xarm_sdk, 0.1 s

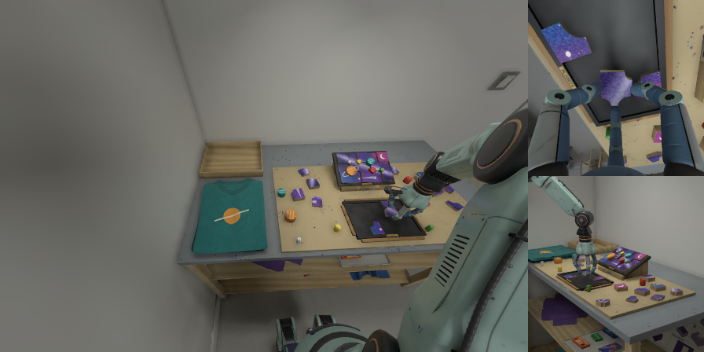R 387 -344 66, 0 0 -100, 67 -74 0, 43, tips 0 -32 147, 26 17 147, -23 13 145. Base. Camera 52 205 678, 68 -4 -74, -6 -100 0
arm.set_servo_cartesian([387.2, -344.4, 66.1, 179.8, 0.0, 42.3])
arm.set_gripper_position(259)
arm.move_thumb(0.0, -31.6, 146.8)
arm.move_index(26.3, 17.2, 146.9)
arm.move_middle(-22.6, 12.7, 145.5)
base.move(0.0, 0.0, 0.0)

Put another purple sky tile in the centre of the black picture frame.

arm.set_servo_cartesian([392.5, -322.7, 56.1, 179.8, 0.0, 56.3])
arm.set_gripper_position(168)
arm.move_thumb(0.0, -27.4, 146.0)
arm.move_index(22.7, 11.7, 145.6)
arm.move_middle(-22.3, 12.4, 145.4)
base.move(-0.2, -0.1, 0.0)
